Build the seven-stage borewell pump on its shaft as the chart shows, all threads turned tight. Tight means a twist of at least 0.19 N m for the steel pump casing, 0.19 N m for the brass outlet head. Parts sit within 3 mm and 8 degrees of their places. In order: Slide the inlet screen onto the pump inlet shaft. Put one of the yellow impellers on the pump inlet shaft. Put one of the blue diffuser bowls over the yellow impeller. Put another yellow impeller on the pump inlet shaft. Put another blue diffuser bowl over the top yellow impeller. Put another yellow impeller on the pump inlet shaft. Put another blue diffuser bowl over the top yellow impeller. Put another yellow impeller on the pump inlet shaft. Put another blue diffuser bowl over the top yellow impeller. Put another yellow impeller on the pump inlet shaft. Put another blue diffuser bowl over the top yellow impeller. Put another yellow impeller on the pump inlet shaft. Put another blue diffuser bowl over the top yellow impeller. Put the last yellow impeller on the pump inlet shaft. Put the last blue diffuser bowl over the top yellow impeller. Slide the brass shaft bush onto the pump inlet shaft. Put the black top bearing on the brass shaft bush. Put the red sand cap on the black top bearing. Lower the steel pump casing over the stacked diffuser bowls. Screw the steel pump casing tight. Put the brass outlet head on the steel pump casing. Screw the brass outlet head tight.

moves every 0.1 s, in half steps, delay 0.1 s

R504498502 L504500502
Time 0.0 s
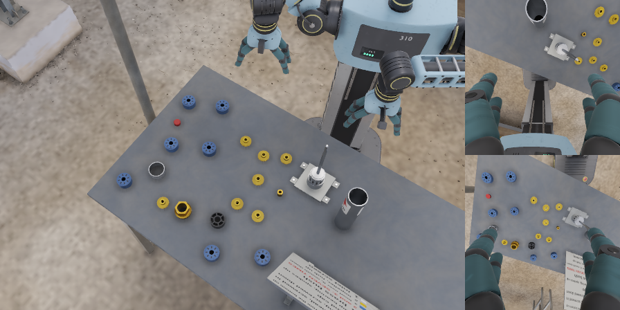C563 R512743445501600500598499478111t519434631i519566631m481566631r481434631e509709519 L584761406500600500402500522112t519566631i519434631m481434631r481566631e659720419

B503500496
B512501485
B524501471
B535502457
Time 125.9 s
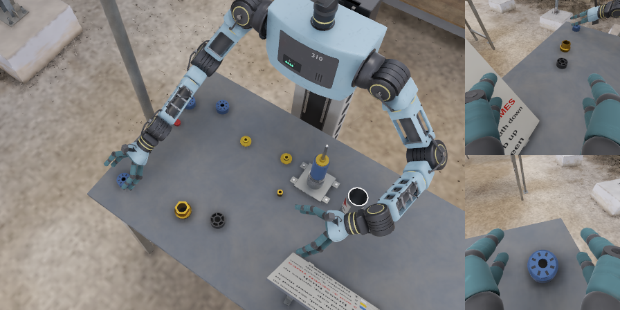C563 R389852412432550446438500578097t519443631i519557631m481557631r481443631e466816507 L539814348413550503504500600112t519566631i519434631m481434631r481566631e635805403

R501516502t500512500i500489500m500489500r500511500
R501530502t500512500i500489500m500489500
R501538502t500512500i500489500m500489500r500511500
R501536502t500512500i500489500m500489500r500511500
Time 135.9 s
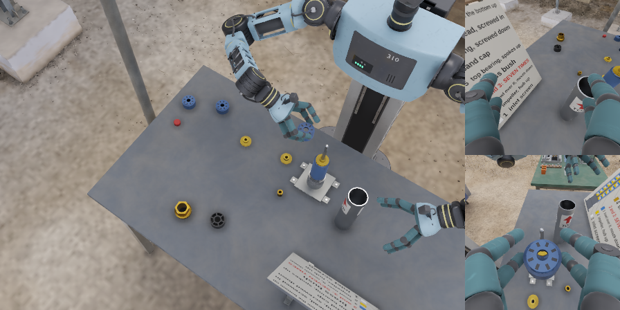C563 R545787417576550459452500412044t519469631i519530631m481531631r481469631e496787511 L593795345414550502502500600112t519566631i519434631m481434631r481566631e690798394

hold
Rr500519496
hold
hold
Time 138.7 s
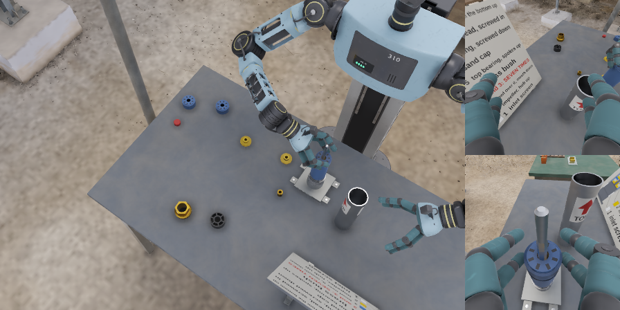C563 R562817409576550458452500412044t519469631i519530631m481532631r481469631e503800506 L594794345413550502502500600112t519566631i519434631m481434631r481566631e691798395

Rt500490500i500511500m500490498r500511497
Rm500492499r500509498
Rm500493499r500507498
Rt500496500m500495499r500505499
Rm500496499r500504499
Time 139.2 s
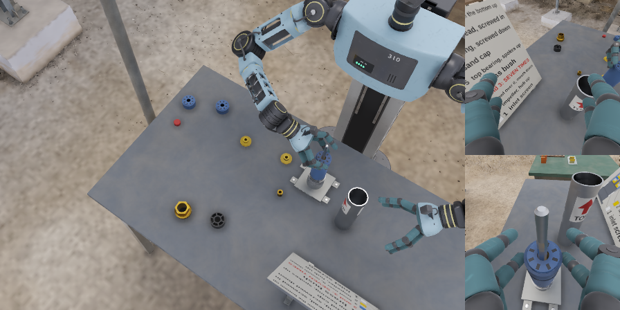C563 R562817408576550458452500412062t519460631i519539631m481532631r481469631e503800506 L594795345413550502502500600112t519566631i519434631m481434631r481566631e691798395

Rm500498499r500502499
Rm500499500r500500499
Rm500501500r500498500
Rm500502500r500497500
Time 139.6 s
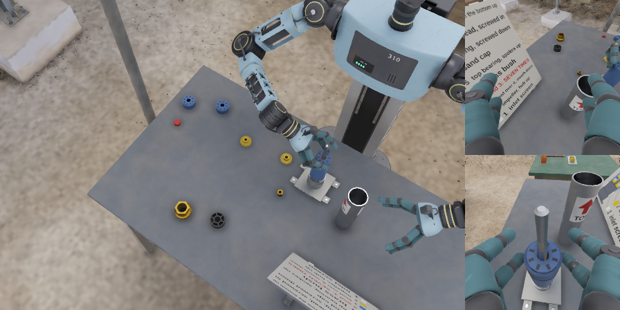C563 R562818408576550459452500412065t519459631i519541631m481533631r481468630e503800506 L594795345413550502502500600112t519566631i519434631m481434631r481566631e691798395

Rm500504500r500496501
Rm500505500r500494501
Rm500506500r500494501
Rr500495500
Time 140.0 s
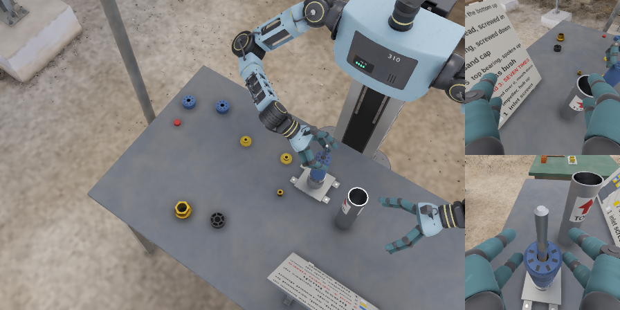C563 R562818408576550459452500412065t519459631i519541631m481536631r481464631e503800506 L594795345413550502502500600112t519566631i519434631m481434631r481566631e691798395

hold
R496498505m500502500r500498500
R493498507
R477494517
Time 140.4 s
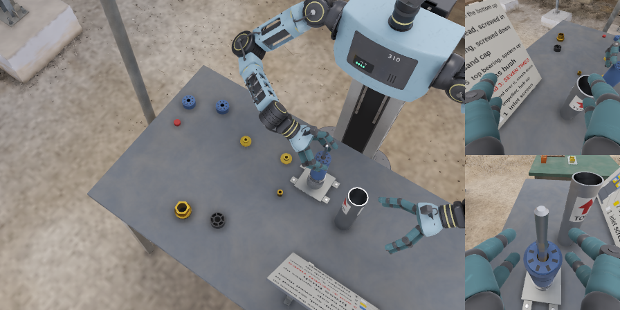C563 R562818409576550459452500412065t519459631i519541631m481540631r481460631e503800506 L594795345413550502502500600112t519566631i519434631m481434631r481566631e691798395

R456492528
R435494539
R419502548500502500500
R417524552500506500500
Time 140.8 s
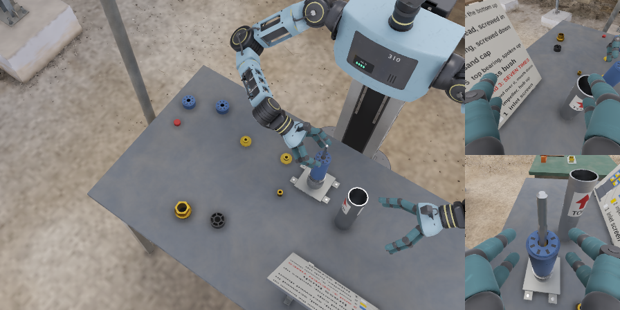C563 R555817412576550458452500412065t519459631i519541631m481541631r481459631e502797511 L594795345413550502502500600112t519566631i519434631m481434631r481566631e691798395

R421554555500512500500e498472575
R425576557500516500500e502472574
R426586559500518500500
R422584563500518500500
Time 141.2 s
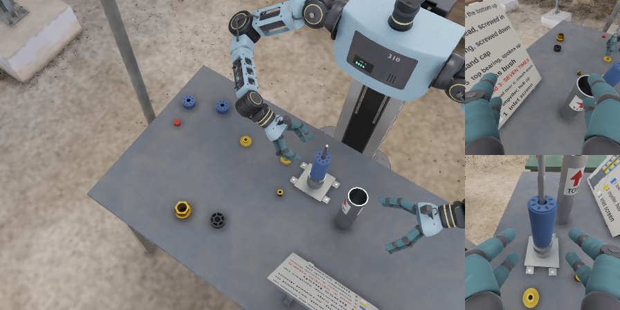C563 R541824421573550454447500415065t519459631i519541631m481541631r481459631e501792523 L594795345413550502502500600112t519566631i519434631m481434631r481566631e691798395

R417574567500518500500
R413562572501518502500
R408550575501516502500
R404540577501514502500
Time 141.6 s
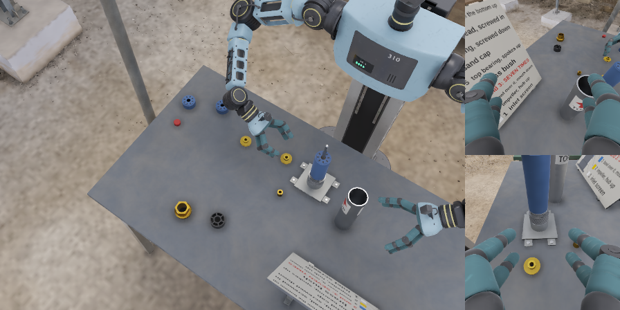C563 R527837432568550446438500422065t519459631i519541631m481541631r481459631e502788534 L594795345413550502502500600112t519566631i519434631m481434631r481566631e691798395

R402534576500514500500
R405532574500512500500
R410534571500512500500
R431538555500510500500
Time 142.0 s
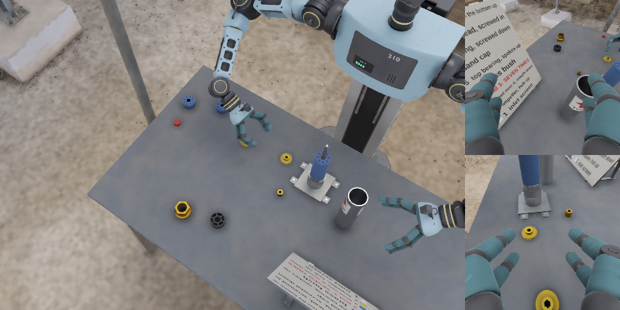C563 R509844445563550440431500428065t519459631i519541631m481541631r481459631e503782540 L594794345413550502502500600112t519566631i519434631m481434631r481566631e690798395

R460546530
R488542510
hold
hold
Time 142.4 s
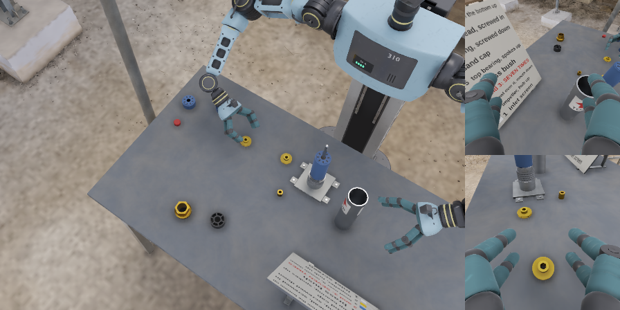C563 R500850452560549437428500431065t519459631i519541631m481541631r481459631e504785540 L594794346414550502502500600112t519566631i519434631m481434631r481566631e690798394

hold
hold
hold
R498514501t500512500i500488500m500488500r500512500
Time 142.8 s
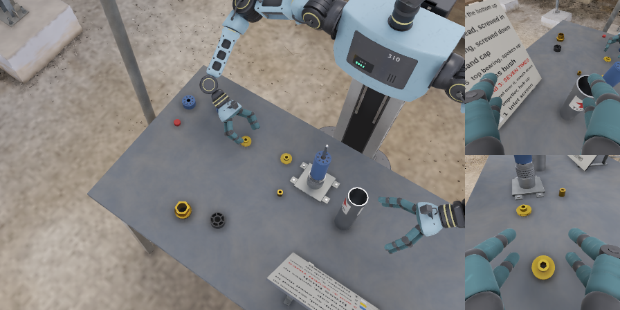C563 R500853452560550437428500431065t519459631i519541631m481541631r481459631e505785540 L594794345413550502502500600112t519566631i519434631m481434631r481566631e690798395

R498530501501500502500
R498538501t500512500i500488500m500488500r500512500
R501536502t500512500i500488500m500488500r500512500
R501530502t500512500i500488500m500488500r500512500
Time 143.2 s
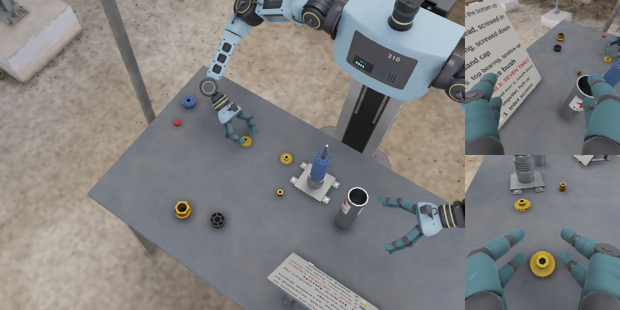C563 R500857452560550438428500431043t519471631i519530631m481530631r481470631e506789539 L594795345414550502502500600112t519566631i519434631m481434631r481566631e690798394

R501524502t500512500i500488500m500488500r500512500
R501514502t500502500i500497500m500497500r500503500
Rt500502499i500496499m500496499r500504499
Rt500503500i500496500m500496500r500505500
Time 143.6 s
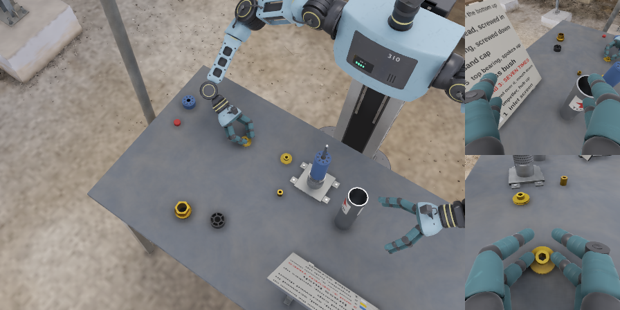C563 R500861452560550438428500431022t519481631i519520631m481519631r481480631e507792537 L594794345414550502502500600112t519566631i519434631m481434631r481566631e691798395

R501500502t500503500i500496499m500496499r500504499
R501502502t500502500r500504499
Re496496498
R501502502
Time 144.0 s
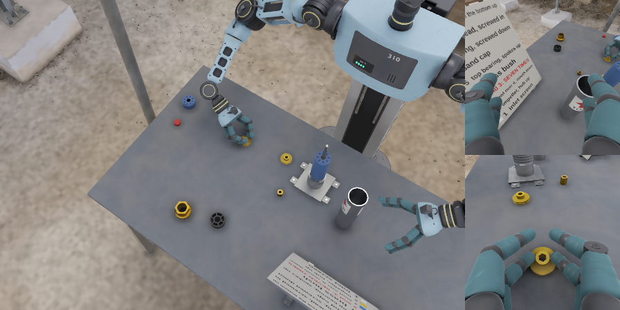C563 R500862452560550438428500431015t519484631i519516630m481519631r481481631e507792537 L594794345413550502502500600112t519566631i519434631m481434631r481566631e690798395

hold
R501492502
R503480501
R503460501
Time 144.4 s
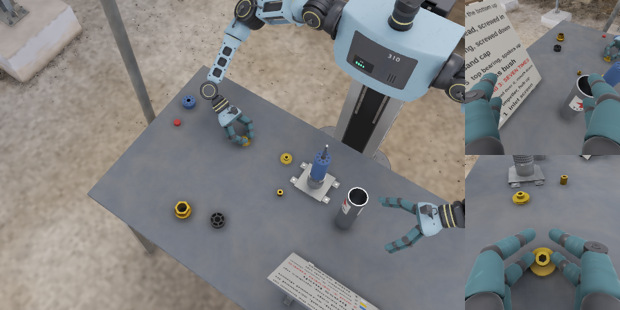C563 R500861452560550438428500431015t519484630i519516630m481518631r481482631e506791537 L594795345414550502502500600112t519566631i519434631m481434631r481566631e690798394

R507442496500496500500t500501500i500499500m500497500r500503500
R522426482500486500500r500502500
R540414465500474500500t500500501i500500501m500500501r500500501
R555404451499470498500t500501500i500499500m500499500r500501500
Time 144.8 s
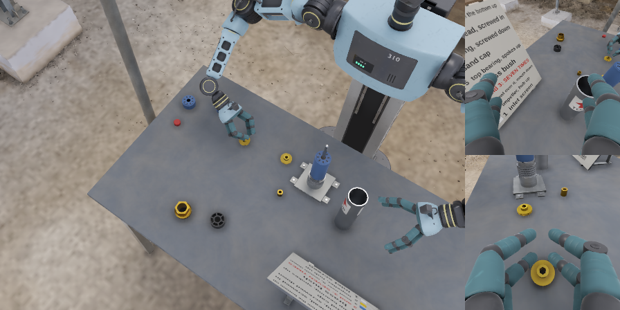C563 R502851450562551441431500428014t519485630i519515630m481515630r481485630e504786539 L594794346413550502502500600112t519566631i519434631m481434631r481566631e690798394

R564400443499470498500m500499500r500501500
R569396440499472498500t500502499i500498499m500497499r500503499
R571396441500474500500i500499500m500498500
R571394441498476501500t500501500i500499500
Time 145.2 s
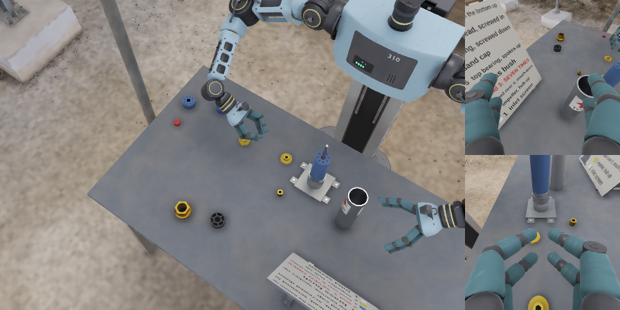C563 R513834440572551453445500417012t519486630i519514630m481514630r481486630e501784535 L594795345414550502502500600112t519566631i519434631m481434631r481566631e690798394

R571394441497476499500i500499500m500499500
R570396439499478498500
R570396439499478498500t500499501i500501501m500501501r500498501e486520421
R570396439499478498500e486514410
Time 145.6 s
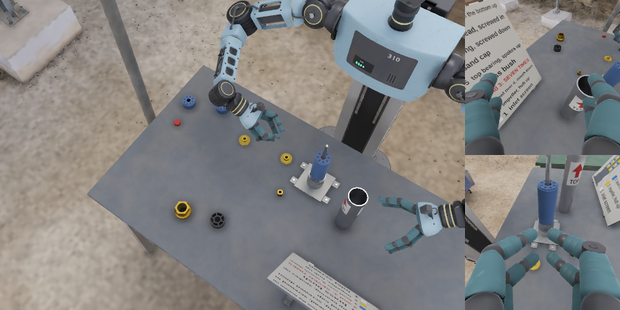C563 R524818431577551462456500410011t519486630i519514630m481513630r481487630e499787527 L594794345414550502502500600112t519566631i519434631m481434631r481566631e691798394

R570394439499478498500
R571396441499478498500m500501500
R568398443500478500500
R559414451500482500500
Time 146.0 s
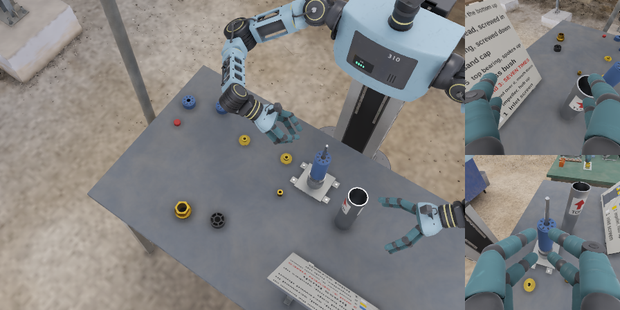C563 R537798419582551474470500405013t519485631i519515631m481514631r481486631e497789510 L594795345414550502502500600112t519566631i519434631m481434631r481566631e691798395

R545434462499486498500
R528460480
hold
hold
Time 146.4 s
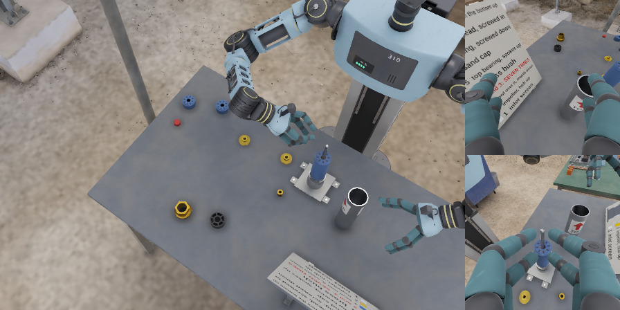C563 R544788413584551481478500403013t519485631i519515631m481515631r481486631e497788495 L594795345413550502502500600112t519566631i519434631m481434631r481566631e691798395

R499498503498500501500
hold
R501500502
R498502504t500494500i500505500m500506500r500494500
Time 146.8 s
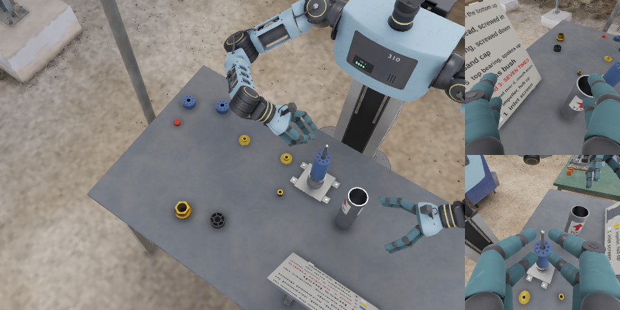C563 R545787413584551481478500402013t519485631i519515631m481515631r481486631e497788495 L594795345413550502502500600112t519566631i519434631m481434631r481566631e691798395

R486518516500504500500t500482500i500517500m500518500r500482500
R471536530500506500500t500474500i500526500m500526500r500474500
R453560546500510500500i500522500
R439578557500512500500
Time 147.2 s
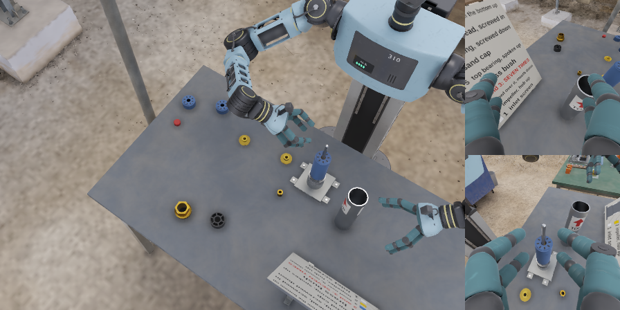C563 R542791415584551479475500403049t519466632i519531632m481532632r481469631e497788498 L594795345413550502502500600112t519566631i519434631m481434631r481566631e691798395

R432588564500512500500
R428592566500514500500
R428592566500514500500
R428592566500514500500
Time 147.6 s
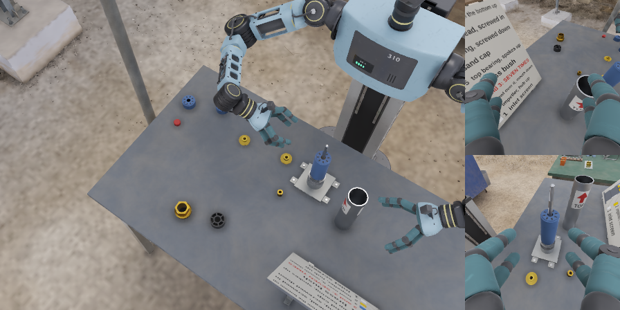C563 R530806426582550472467500405065t519459631i519541631m481541631r481460631e497789514 L594794345413550502502500600112t519566631i519434631m481434631r481566631e691798395

R428592566501512502500e507480564
R428592566501514502500
R428592566501514502500
R428594566501514502500
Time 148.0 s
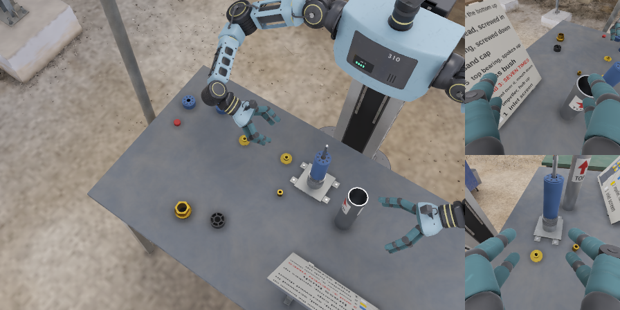C563 R517822437579550465459500409065t519459631i519541631m481541631r481459631e499786527 L594794345413550502502500600112t519566631i519434631m481434631r481566631e691798395

R428592566501514502500
R432592564501514502500
R437590561501512502500
R448588552501510502500
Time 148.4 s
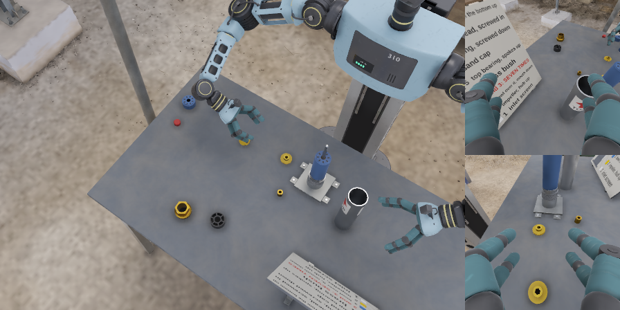C563 R504838448576550458452500412065t519459631i519541631m481541631r481459631e501786532 L594794345413550502502500600112t519566631i519434631m481434631r481566631e691798395

R469578534501508502500
R490564514
R504540502
hold
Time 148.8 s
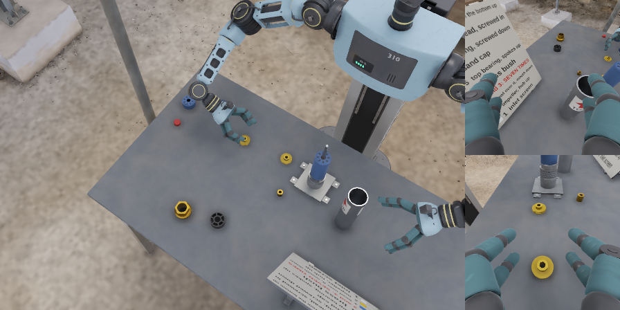C563 R499851453574550455448500415065t519459631i519541631m481541631r481459631e503791531 L594794346414550502502500600112t519566631i519434631m481434631r481566631e690798395

hold
hold
hold
R500514500t500505500i500494500m500494500r500506500
R498528501t500511500i500488500m500488500r500512500
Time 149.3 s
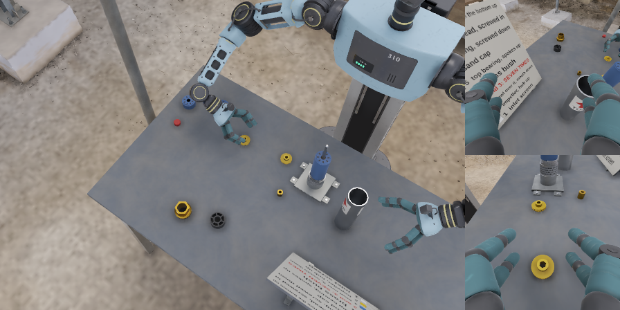C563 R499853453574550455448500415065t519459631i519541631m481541631r481459631e503792531 L594794345414550502502500600112t519566631i519434631m481434631r481566631e691798395

R498536501t500511500m500488500r500512500
R501534502502500499500t500512500i500488500m500488500r500512500
R501528502t500512500i500488500m500488500r500512500
R501522502500500500500t500513500i500488500m500488500r500512500
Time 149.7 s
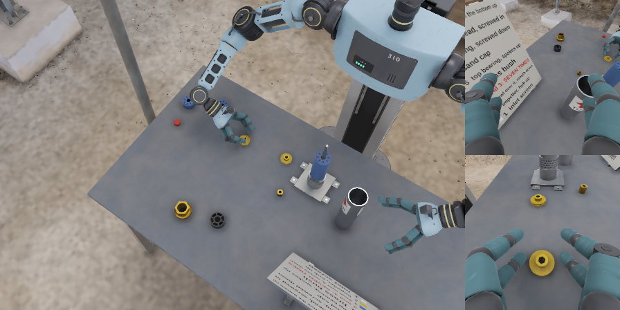C563 R499858453574550455448500415043t519470631i519530631m481530631r481470631e504795528 L594795345414550502502500600112t519566631i519434631m481434631r481566631e690798395

R501514502t500512500i500488500m500488500r500512500
Rt500503499i500495499m500496499r500504499
Rt500504500i500495500m500496500r500504500
Rt500503499i500496499m500496499r500503499
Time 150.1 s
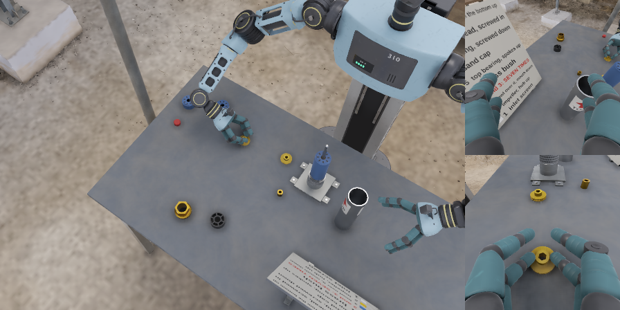C563 R499861453574550455448500415018t519483631i519517631m481518631r481483631e505797526 L594794345414550502502500600112t519566631i519434631m481434631r481566631e691798395

R501502502t500504499
Rt500503499r500503499
hold
hold
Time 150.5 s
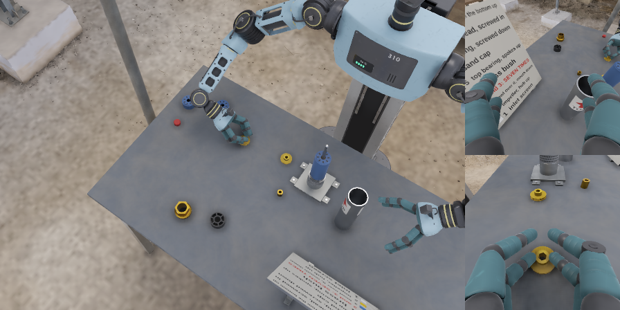C563 R499861453574550455448500415011t519487630i519514630m481517631r481483631e505797526 L594794345413550502502500600112t519566631i519434631m481434631r481566631e691798395

R503494501
R503484501
R502466499
R503450498e486470519
R518434487500494500500
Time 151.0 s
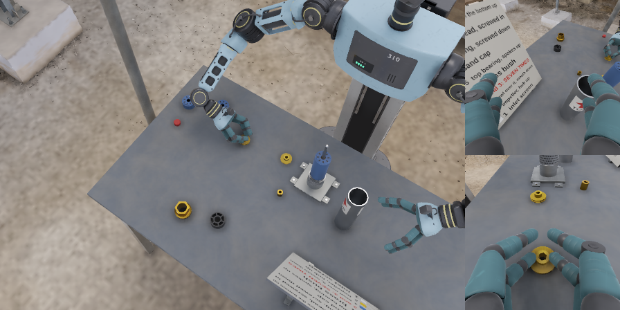C563 R499859453574550455448500415010t519487630i519514630m481517631r481483631e505796527 L594795345414550502502500600112t519566631i519434631m481434631r481566631e690798395

R531422471500488500500
R547412454499480498500
R556408443499476498500
R562408437499474498500
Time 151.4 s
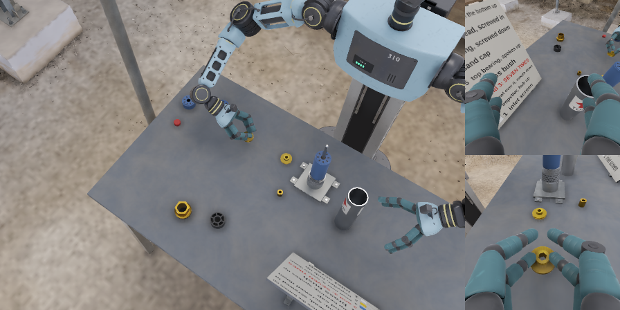C563 R503847449576551459453500412010t519487630i519514630m481517631r481483631e502790529 L594794346414550502502500600112t519566631i519434631m481434631r481566631e690798395

R565406435500474500500
R565406435500474500500
R567406437499474498500
R564406436499472498500
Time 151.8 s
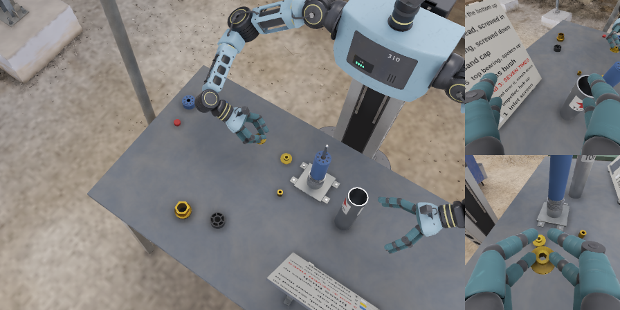C563 R514831437582551472468500405010t519487630i519514630m481517631r481483631e500791522 L594795345414550502502500600112t519566631i519434631m481434631r481566631e691798395

R565406435499472498500
R565406435499474498500
R567406437500474500500
R565406438500474500500
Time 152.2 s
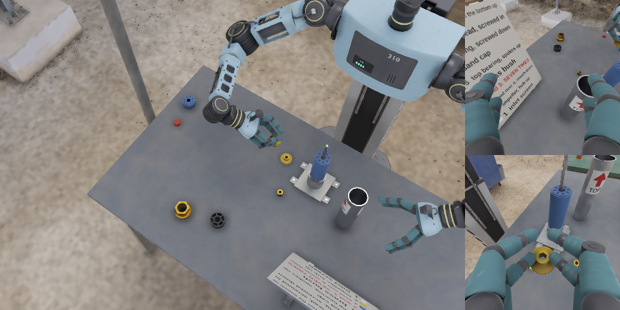C563 R525815426585550486484500401010t519487630i519514630m481517631r481483631e498792508 L594795345414550502502500600112t519566631i519434631m481434631r481566631e691798395

R564406436499474498500
R564408436499474498500e513470385
R563412439499476498500e518462389
R553424450500480500500
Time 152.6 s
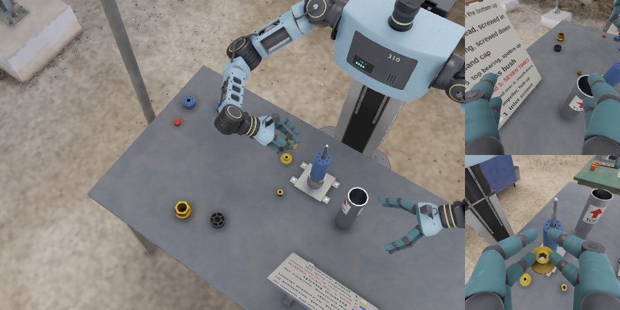C563 R536798415587550500500501400010t519487630i519514630m481517631r481483631e500790489 L594795345414550502502500600112t519566631i519434631m481434631r481566631e691798395

R540442463498484501500
R523466481
R510484494
R503494501499500498500
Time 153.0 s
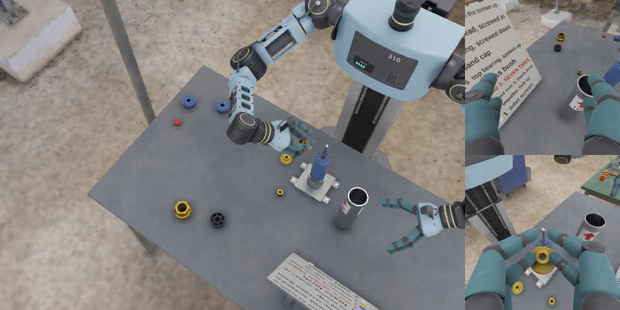C563 R544788407586551510511501401010t519487630i519514630m481517631r481483631e503784475 L595795345413550502502500600112t519566631i519434631m481434631r481566631e691798395

R500498504
hold
R503500505
R518500505
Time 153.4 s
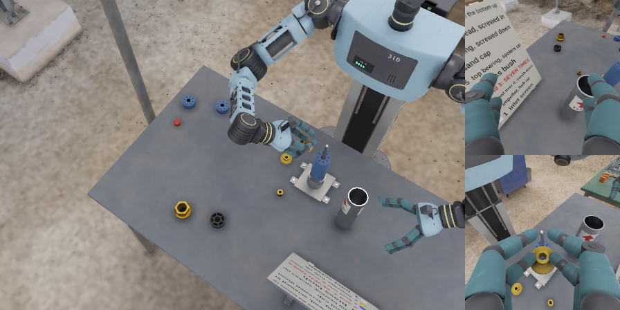C563 R544787407586550510511500401010t519487630i519514630m481517631r481483631e503784475 L594795345413550502502500600112t519566631i519434631m481434631r481566631e691798395

R536500508
R553502509
R561502511
R562502513
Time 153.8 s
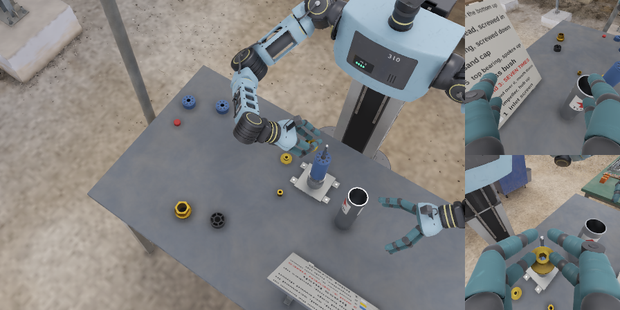C563 R550787408586550510511500401010t519487630i519514630m481517631r481483631e503785475 L594795345413550502502500600112t519566631i519434631m481434631r481566631e691798395

R560504512
R544510510499498498500
R529518508
R513524506
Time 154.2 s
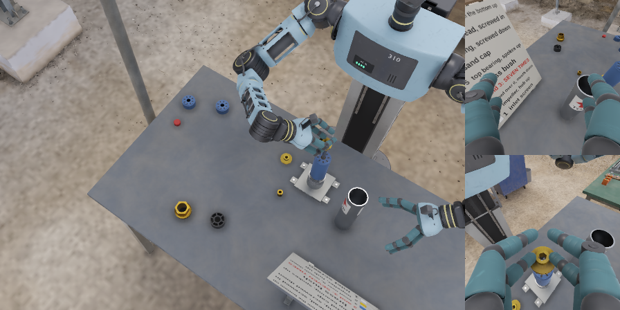C563 R560788409586550510511500401010t519487630i519514630m481517631r481483631e505788475 L595795345413550502502500600112t519566631i519434631m481434631r481566631e691798395

R505526504500500500500
R499528503
R499528503
R499528503
